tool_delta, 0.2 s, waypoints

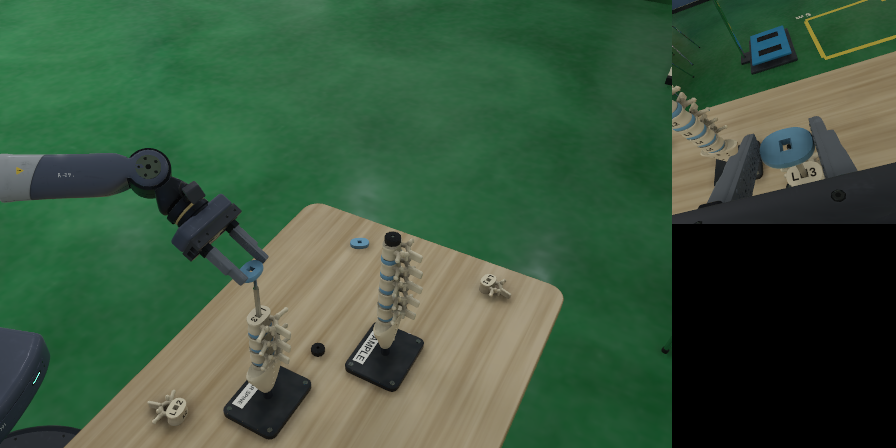R -143 734 790, 73 53 -42, -50 0 -86, 47. Base. Camera 1089, 0 63 77, 100 0 0

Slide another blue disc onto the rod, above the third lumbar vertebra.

R494500512500500500494
